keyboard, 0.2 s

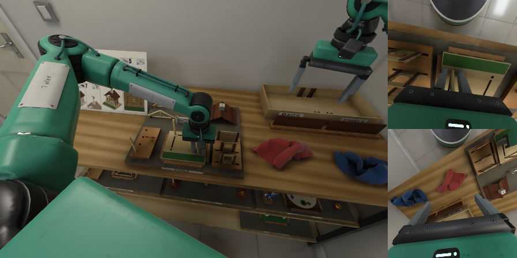R 339 260 387, 0 100 1, -90 0 44, 110. L 18 517 380, 0 100 0, -99 0 14, 26. Camera 574, 0 72 69, 100 0 0

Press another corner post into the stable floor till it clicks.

L> r6
